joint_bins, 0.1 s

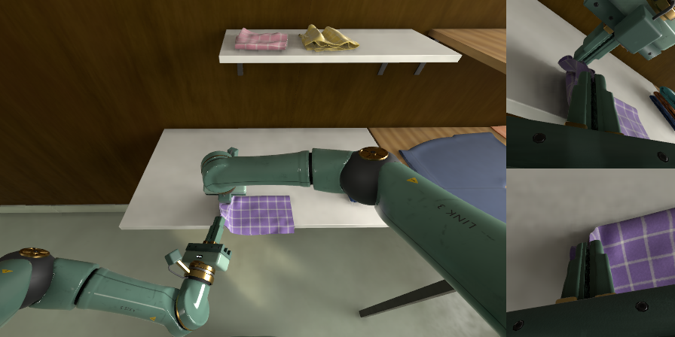R joints 81 -4 -102 71 79 -84 -70, 525 77 818, 37 1 -93, 0 -100 -1, 2. L joints 49 33 -113 108 -29 -105 -7, 421 95 830, 98 -21 0, -19 -89 42, 3. Torso joints 312. Base. Head 0 48. Camera 155 0 1346, 67 0 -74, 0 -100 0

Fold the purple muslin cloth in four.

130 132 129 133 129 127 130 1 130 126 128 130 132 125 115 0 128 128 128 128 128 128
